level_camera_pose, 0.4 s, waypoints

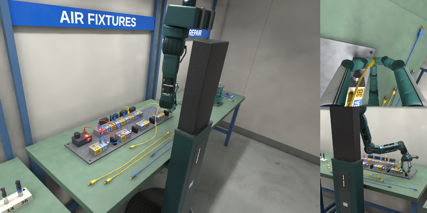R 165 665 1424, 28 96 4, 61 -14 -78, 11, tips 0 -14 152, 11 6 151, -13 7 153. Base. Camera 730, 5 41 91, 99 -12 0
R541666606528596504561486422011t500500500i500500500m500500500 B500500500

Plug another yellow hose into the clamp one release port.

R540668606528596504561486422007t500502499i500501500m503497498
